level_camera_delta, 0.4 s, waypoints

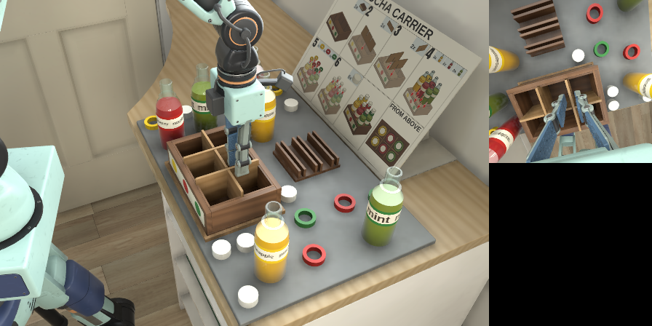R -10 633 690, 0 100 -1, 42 -1 -91, 22. Base. Camera 738, 0 68 73, 100 0 0

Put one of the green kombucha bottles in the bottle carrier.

R484427547500500500532
